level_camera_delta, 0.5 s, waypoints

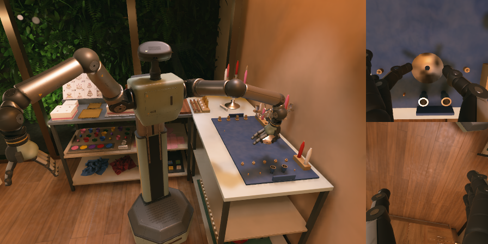R -548 554 599, 0 100 0, 89 0 45, 126, tips 0 -75 145, 23 74 147, 0 74 147, -23 74 147. L 544 764 1150, -3 97 24, 100 3 3, 50, tips 0 35 145, 23 -91 138, 0 -32 147, -23 -91 138. Base. Camera 914, 0 48 88, 100 -1 0

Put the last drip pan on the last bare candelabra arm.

R500500500 L530366638500533501486t500496499i500499500m500505499r500499499 B500500500
